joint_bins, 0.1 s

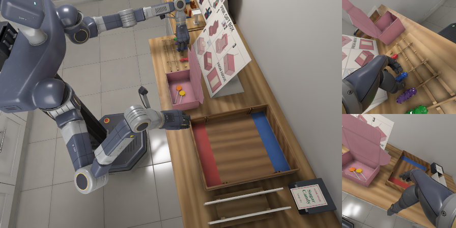R joints 67 75 -55 101 78 -87 26, 496 -281 1053, -2 26 -97, 100 8 0, 96, tips 15 -12 123, 21 106 124, 4 106 125, -13 107 122, -28 104 102. L joints 34 74 -55 32 87 -96 -93, 599 303 882, 0 5 -100, -3 100 5, 29, tips 15 -24 124, 24 -69 125, 7 -69 126, -10 -40 66, -21 -39 60. Torso joints 537. Base. Camera 493 -647 1798, 0 47 -88, 99 -10 -5

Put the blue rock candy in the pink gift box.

128 128 128 128 128 128 128 255 128 128 128 128 128 128 128 128 128 128 128 128 128 128 128 128 128 128 128 128 128 128 77 128 128 128 128 128 128 128 128 128 128 128 128 128 128 128 128 128 128 128
